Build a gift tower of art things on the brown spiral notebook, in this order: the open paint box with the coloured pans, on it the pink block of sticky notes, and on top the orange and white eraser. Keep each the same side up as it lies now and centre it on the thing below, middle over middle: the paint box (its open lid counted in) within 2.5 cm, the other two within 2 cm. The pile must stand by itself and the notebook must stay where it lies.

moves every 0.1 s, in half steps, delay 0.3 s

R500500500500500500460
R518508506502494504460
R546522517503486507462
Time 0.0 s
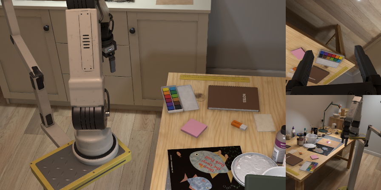C539 R456733579500600500440500580068

R575534529507476512500
R593544537512468514500
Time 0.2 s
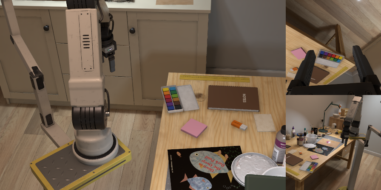C539 R457734579499600501439499579040

R606550540517464510500
R609550543522462506500
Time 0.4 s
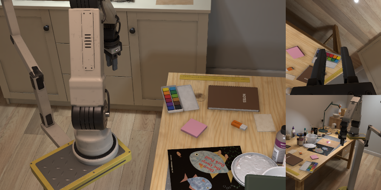C539 R465737582495600503433495574024

R609552543525460503500
R608556541527460497500
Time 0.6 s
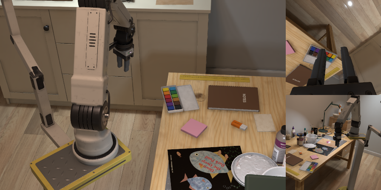C539 R476743586490599507424487564024

R607560538527458493500
R605564534528456488500
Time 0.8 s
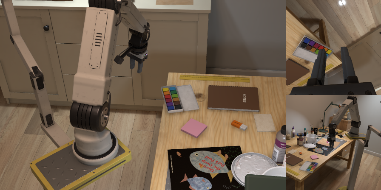C539 R487748591486598514416481551024

R605568532525456483500
R603570533525456477500
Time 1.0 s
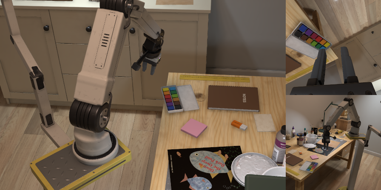C539 R499754595486596522409478536024

R601570534526458474500
R599570534523460473500
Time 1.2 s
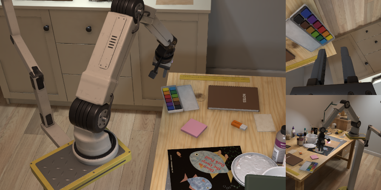C539 R513764599488594530403483515024

R574566532517470478500
R535558527508484488500
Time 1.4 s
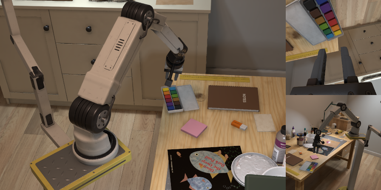C539 R521769602491593536401489503024

R508540518504494494500
R499518509501498497500
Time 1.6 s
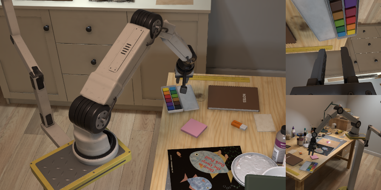C539 R530776605494591541400498491024

hold
hold
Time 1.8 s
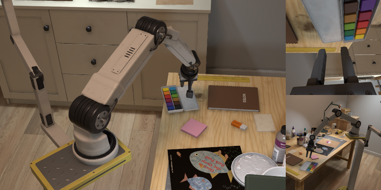C539 R531781607495591542401500488024

hold
hold
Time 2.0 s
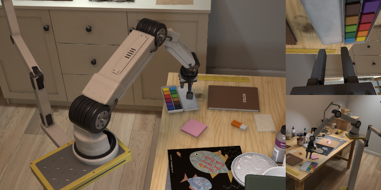C539 R531782607495591542401500488024

R507534506500498500500
R512566512500496500500
R510574513500496500500
R506558515
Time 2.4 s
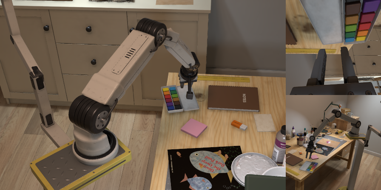C539 R531782607495591542401500488024

R502546514
R499538513
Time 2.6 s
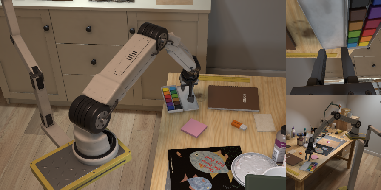C539 R533790609494591542401500486024

R499522509
R500508504500502500528
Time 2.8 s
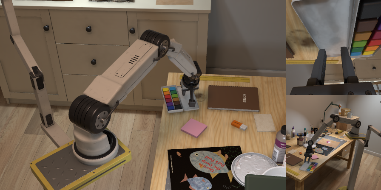C539 R533797611494591542401500485024

hold
R499502498500502500500
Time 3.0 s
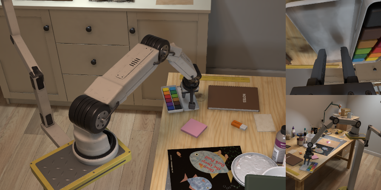C539 R533800611494591542401500486024

hold
hold
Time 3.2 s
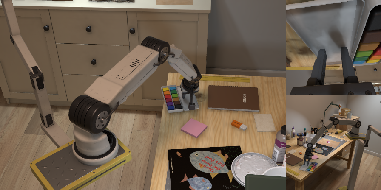C539 R533800612494591542401500486041

R500502500
hold
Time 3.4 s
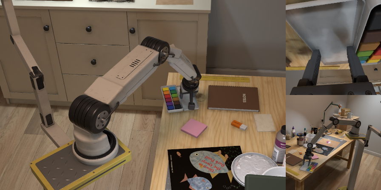C539 R533800612494591542401500487044

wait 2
R502476499500502500500
R509450496500508500500
R544444490500532500500
R574460480500556500500
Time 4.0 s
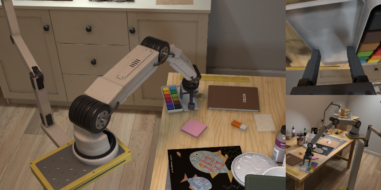C539 R533800612494591542401500487044

R583476476500562500500
R578484478500558500500
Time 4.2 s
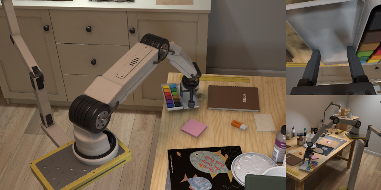C539 R535793611497591542400500492044

R574490480500554500500
R569494480500554500500
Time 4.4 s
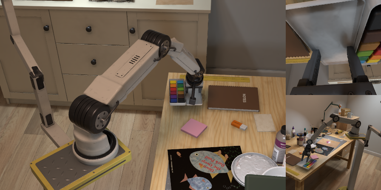C539 R546790608508591541402500520044

R567498478500552500500
R565500479500552500500
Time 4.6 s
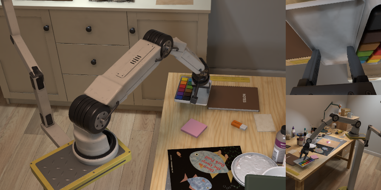C539 R552789606515591539406500534044

R569502478503554501500
R572508474503556501500
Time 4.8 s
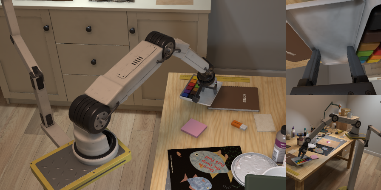C539 R559788604522591536414501552044

R574512475500556500500
R566514477500552500500
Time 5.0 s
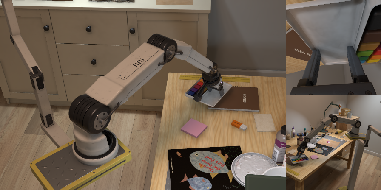C539 R568789601530591530429500571044

R554512479500544500500
R532508489502528499500
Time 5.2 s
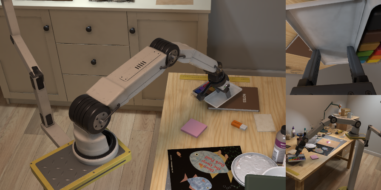C539 R574790599534591525441500580044

R512502497
hold
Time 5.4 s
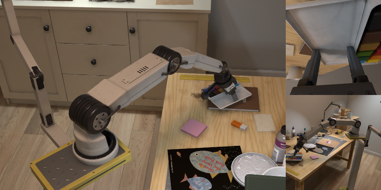C539 R582792596539591517460501591044

hold
R500500500
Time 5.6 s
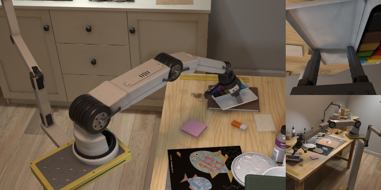C539 R583792595540590515464500593044

hold
hold
hold
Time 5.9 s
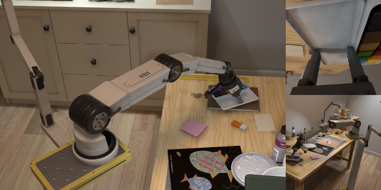C539 R583792595540590515464500593044

R498508501
R496518502
R496522502
R496516502
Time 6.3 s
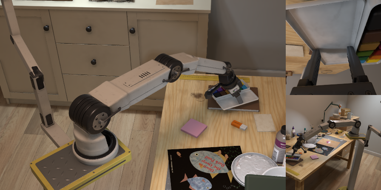C539 R583793595540590515464500593044

R498510501
R501502502500498500490
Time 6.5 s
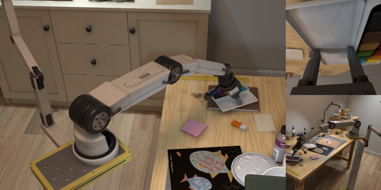C539 R583795595540590515464500593044

R500500500500500500490
R499502498501502502490
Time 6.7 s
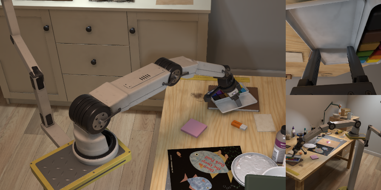C539 R583796595540590515464500593044

R500502500500500500494
R500500500500500500500
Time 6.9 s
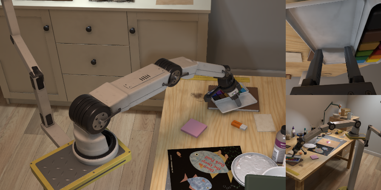C539 R583796596540590515464500593034

hold
hold
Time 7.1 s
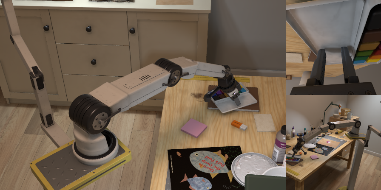C539 R583796596540591515464500593028

hold
hold
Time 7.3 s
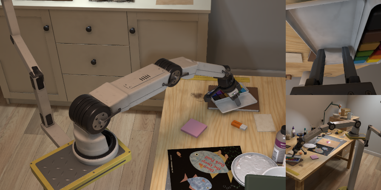C539 R583796596540591515464500593028

R500470500501502502500
R496444495502508504500
R480448474505522513500
R461476449507538523518
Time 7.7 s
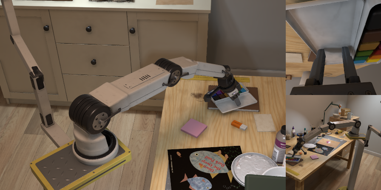C539 R582794595539591515465500593028

R446490429505548528500
R435496417503552529500
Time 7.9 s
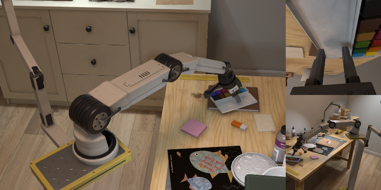C539 R581788593537592514471497596028

R429498408503554529500
R427500403502558530500
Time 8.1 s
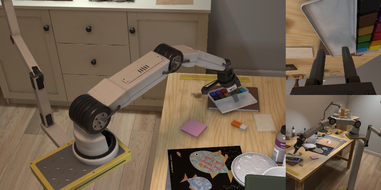C539 R577787588532594512484493598042

R424506402499562529500
R425516404498564527500
